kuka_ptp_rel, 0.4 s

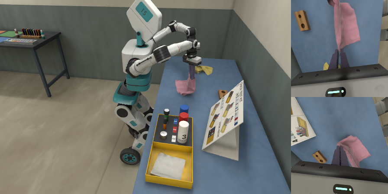R joints 134 31 -116 99 -59 79 11, 462 -135 177, 13 3 -99, -73 67 -8, 2. L joints 120 30 -98 96 -70 90 -27, 468 108 178, 13 -4 -99, -99 2 -13, 9. Torso joints 280. Base. Camera 331 -1447 888, -14 81 -57, 99 16 -1

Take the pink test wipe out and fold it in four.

R: PTP_REL {A1 -3.68, A2 -0.48, A3 -2.25, A4 -0.23, A5 -5.31, A6 -5.75, A7 -0.33}
R: GRIP(3.4)
L: PTP_REL {A1 -3.50, A2 -0.86, A3 -2.23, A4 -0.90, A5 -5.51, A6 -4.49, A7 -0.72}
L: GRIP(5.1)
SET_torso({t1 1.0})
